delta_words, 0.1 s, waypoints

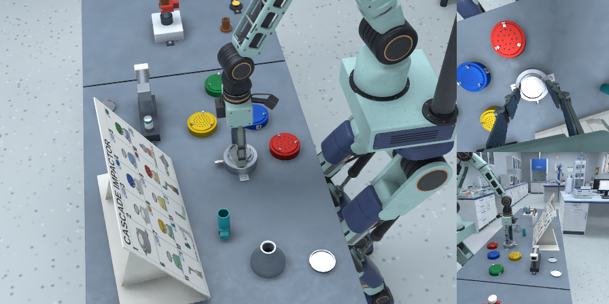R -15 1212 1103, 0 100 0, 15 0 -99, 66. Base. Camera 2068, -3 74 67, 100 3 0

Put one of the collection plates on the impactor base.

R right 1 tipaway 0 open 38 B500500500
